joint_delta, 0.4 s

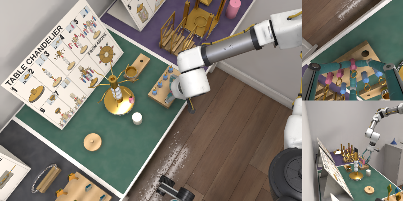R joints 64 83 -102 114 -133 53 -152, 376 -438 47, 28 -16 -95, 90 39 20, 12, tips 0 -11 199, 11 7 199, -11 7 199. Torso joints 496. Base. Camera 227 -51 1078, 19 -28 -94, -84 -54 -1

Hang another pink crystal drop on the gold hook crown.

R532544537540562544467488t500509497i487492495m513492495 B500500500
